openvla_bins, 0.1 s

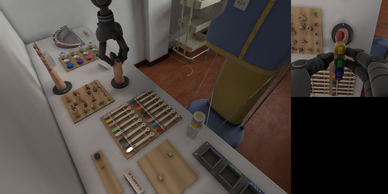R -141 -173 708, 5 66 75, 80 -47 37, 19, tips 0 -22 176, 15 19 178, -15 21 177. Base. Camera 1365, -5 -66 -75

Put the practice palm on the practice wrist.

125 124 136 128 128 128 7 128 128 128 128 128 128 128 128 128 128 128 128
